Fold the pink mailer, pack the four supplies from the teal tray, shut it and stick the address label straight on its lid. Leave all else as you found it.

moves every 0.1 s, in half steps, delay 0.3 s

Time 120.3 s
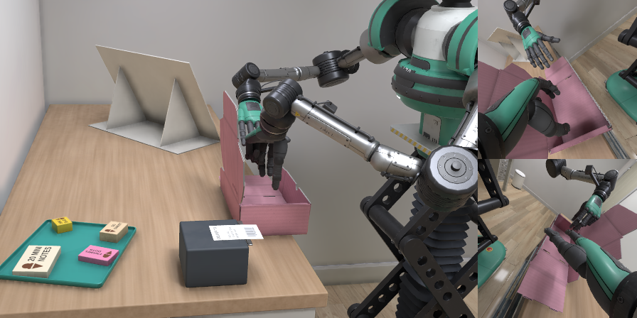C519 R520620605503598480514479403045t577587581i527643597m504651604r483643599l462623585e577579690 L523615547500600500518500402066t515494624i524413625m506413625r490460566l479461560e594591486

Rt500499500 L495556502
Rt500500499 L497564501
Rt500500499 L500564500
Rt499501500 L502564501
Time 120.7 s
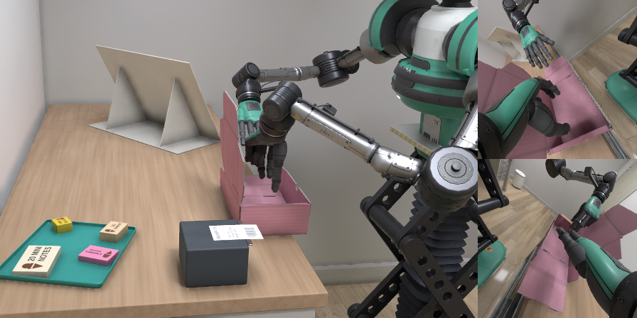C519 R520620605503598480514479403030t556604574i527643597m504653602r483644598l460623585e577579690 L523617547500600500517500401066t515494624i524413625m506413625r490460566l479461560e594592486

L500560500
L500548500
L502540501
Rt501500500 L504534500500502500500
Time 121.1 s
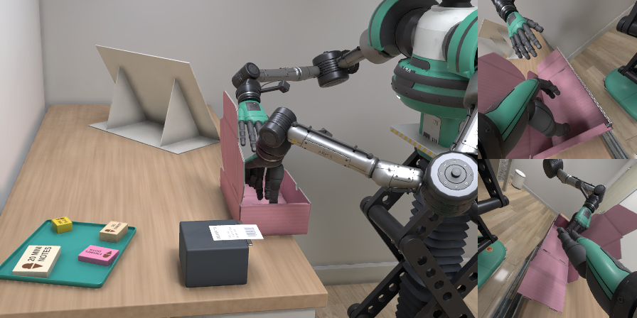C519 R520620605503598480514479403030t556604574i527643597m504653602r483645597l460623585e577579690 L522631548501600500516500401066t515494624i524413625m506413625r490460566l479461560e596595488

L505532498499500497500i500499500
L506532496m500498501
Li500498500
Rt498501500 Lt501499501m500497502
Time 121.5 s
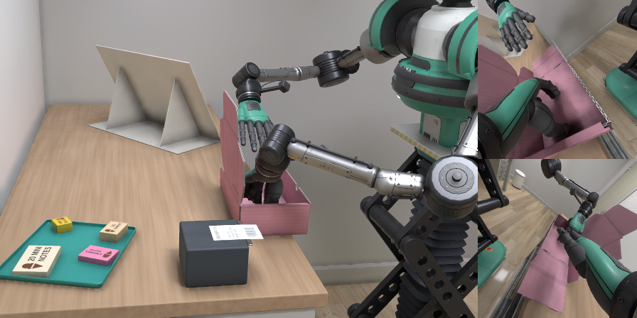C519 R520620605503598480514479403029t555604574i527643597m504653602r483645597l460623585e577579690 L522637548500600501516501401065t515494624i524414625m506414624r490460566l479461560e598596489

Li500497501
Lt502499501m501496502
Rt500500501 L505530498
Rt501499500 L507526499499500497500i501496500
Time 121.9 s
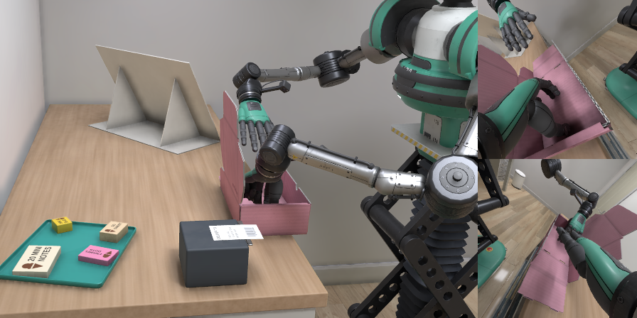C519 R520620605503598480514479403029t556604574i527643597m504653602r483645597l460623585e577579689 L522637548500600501516501401065t514494624i523414625m506414624r490460566l479461560e598596489

Lm501496501
Rt499501500 Lm501495501
hold
Rt499500500 Lt503499500m501494501
